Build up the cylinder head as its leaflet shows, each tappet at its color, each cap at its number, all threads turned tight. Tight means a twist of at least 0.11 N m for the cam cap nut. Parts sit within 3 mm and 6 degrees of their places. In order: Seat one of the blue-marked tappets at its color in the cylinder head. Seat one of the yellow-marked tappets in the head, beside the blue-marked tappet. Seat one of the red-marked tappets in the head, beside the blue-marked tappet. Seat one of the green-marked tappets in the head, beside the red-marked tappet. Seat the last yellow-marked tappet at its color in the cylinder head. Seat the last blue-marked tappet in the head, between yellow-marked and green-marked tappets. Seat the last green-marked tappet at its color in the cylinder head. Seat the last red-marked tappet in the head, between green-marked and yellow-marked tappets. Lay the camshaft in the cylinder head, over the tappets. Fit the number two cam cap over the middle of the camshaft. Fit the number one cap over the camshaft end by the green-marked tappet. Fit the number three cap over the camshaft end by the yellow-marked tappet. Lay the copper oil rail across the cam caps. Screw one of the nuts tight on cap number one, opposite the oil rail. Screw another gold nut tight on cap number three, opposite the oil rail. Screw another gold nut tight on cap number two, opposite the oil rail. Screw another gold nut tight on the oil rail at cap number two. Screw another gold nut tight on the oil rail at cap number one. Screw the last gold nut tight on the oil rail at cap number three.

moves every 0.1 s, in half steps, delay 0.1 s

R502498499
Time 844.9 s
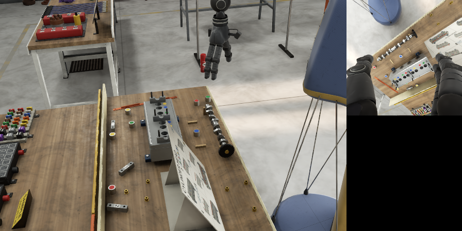C532 R536664614501600500449500414152t500408677i515590678m485590678e576553714

hold
R502500499e497500502
Re494496502
Re492494503
Re489492502
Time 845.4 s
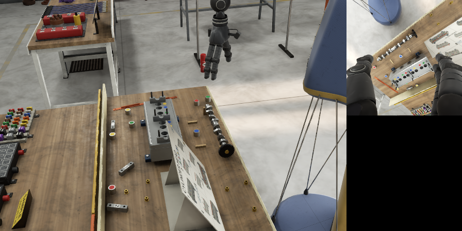C532 R536664615501600500449500414152t500408677i515590678m485590678e575552713

Re488490503
Re487488502
Re487488502
Re487488502
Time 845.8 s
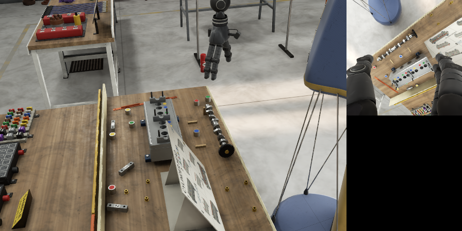C532 R536664614501600500449500414152t500408677i515590678m485590678e573550713

Re487486502
Re487486502
Re488486500
Re489488502
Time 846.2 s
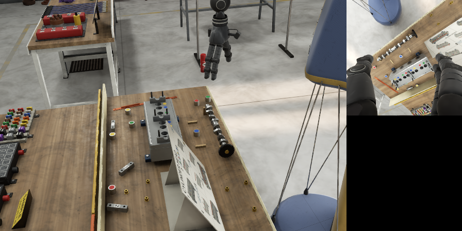C532 R536664614501600500449500414152t500408677i515590678m485590678e570546713

Re492490503
R503496501e494494502
Re495496503
hold
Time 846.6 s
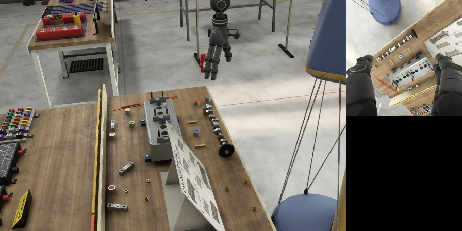C532 R536664614501600500449500414152t500408677i515590678m485590678e569543713

hold
hold
hold
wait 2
B500504505
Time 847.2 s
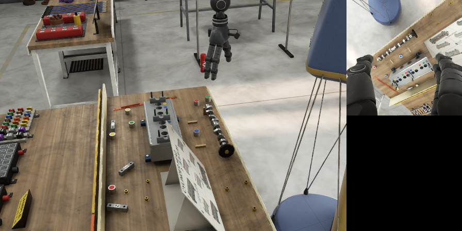C532 R536664615501600499449500414152t500408677i515590678m485590678e568543713

B500512515
B500521526
B500531538
B500540549
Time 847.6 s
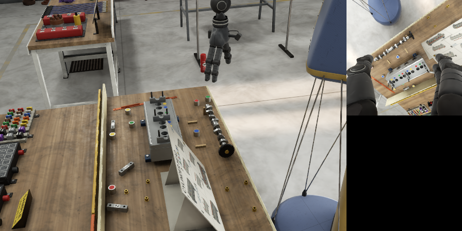C532 R535664606500600499453499412152t500408677i515590678m485590678e563543704

B499547558
B498553566
B498557571
B498561575
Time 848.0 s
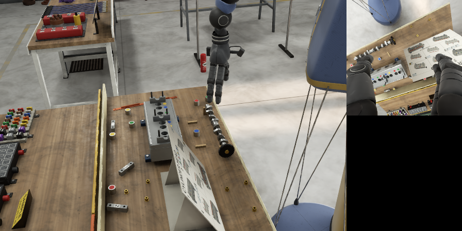C532 R532664562501600499468500405152t500408677i515590678m485590678e543543665

B497562577
B497561576
B498559574
B498556570
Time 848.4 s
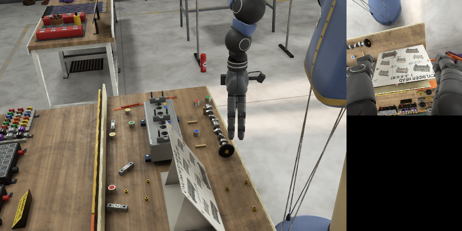C532 R540664507501600500491500400152t500408677i515590678m485590678e528543609

B498550562
B499544554
B500536545
B500527534
